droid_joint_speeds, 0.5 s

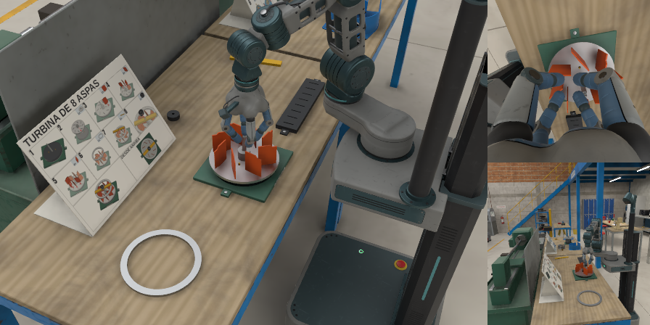R joints 24 -81 3 113 0 64 112, 389 205 161, 0 0 -100, 58 -82 0, 28, tips 0 -23 157, 23 0 158, 0 24 157, -23 0 158. Torso joints 594. Base. Camera -61 1186 1070, 31 -66 -68, -91 -42 -1

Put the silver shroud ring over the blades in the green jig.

[-0.65, 0.50, 0.62, -0.81, 0.01, 0.20, 0.35, 0.83, 0.000, 0.000, 0.000, 0.000, 0.000, 0.000, 0.000, 0.000, 0.000, 0.000, 0.000, 0.000, 0.000, 0.000, 0.000, 0.000]
